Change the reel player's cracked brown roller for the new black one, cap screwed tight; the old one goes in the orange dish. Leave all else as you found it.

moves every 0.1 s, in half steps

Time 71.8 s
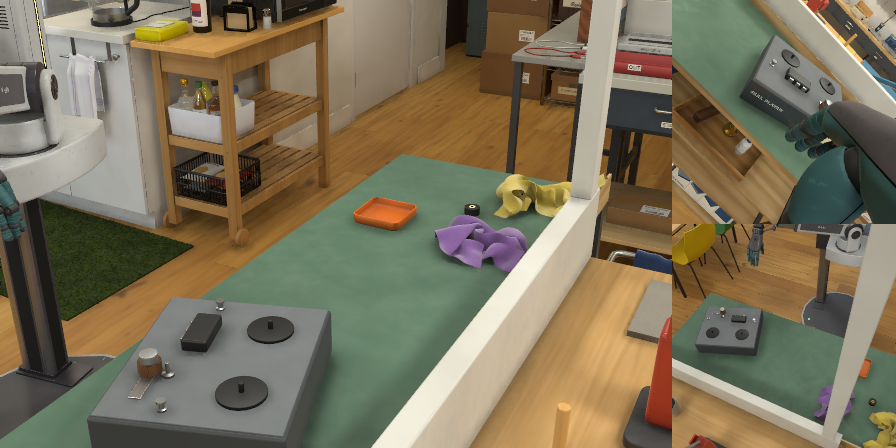C526 R366646550500600500593500464093t515490622i521603619m504605623r487605619l472601598e336603580

R502500500
hold
Ri501500500r500493502l500498501
Ri502500500m501500500r500464501l501481507
Rm502500500r501442485l504457503
Rr503441464l509441481
Ri501500500r504464462l509453467
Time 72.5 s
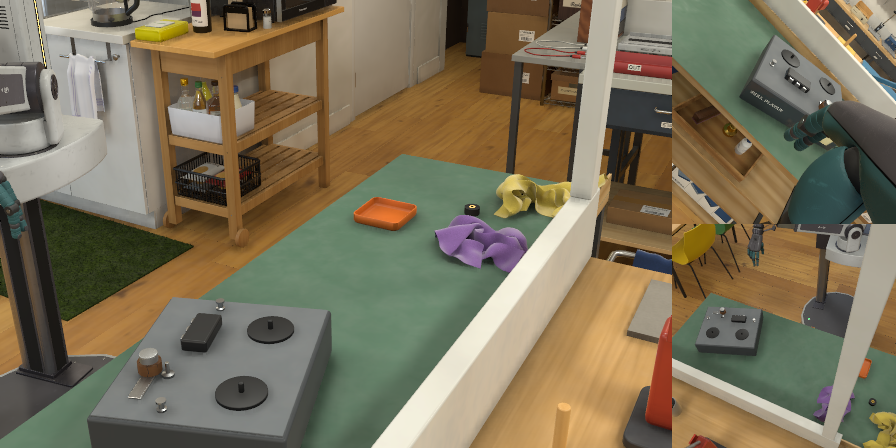C526 R366646550500600500593500464093t515490622i523603619m506605623r489546606l475556601e336603580

Rr503486474
Rr501498490l503494489
Rr500499495l502499498
Rr500499497l501499498 B503499500
B512495500
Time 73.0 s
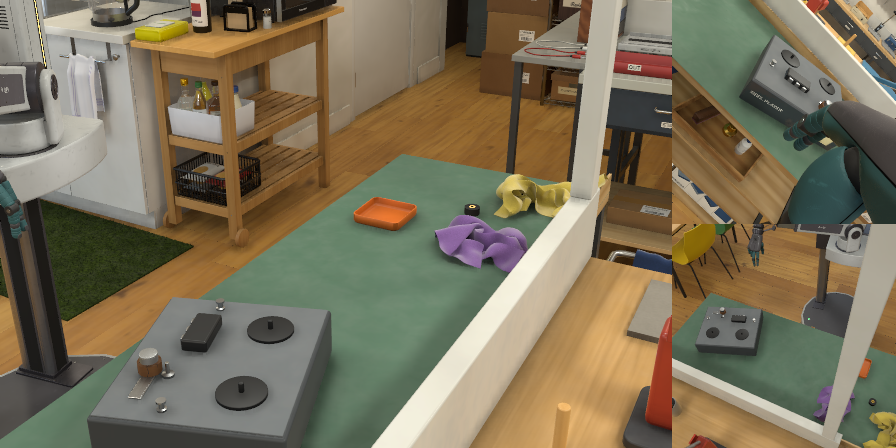C526 R366646550500600500593500464093t515490622i524603619m506605623r491532580l481532573e337603580

Rr500499498 B524491500
Rl501500499 B534487500
B542484500
B550480500
Rl501501499 B555479500
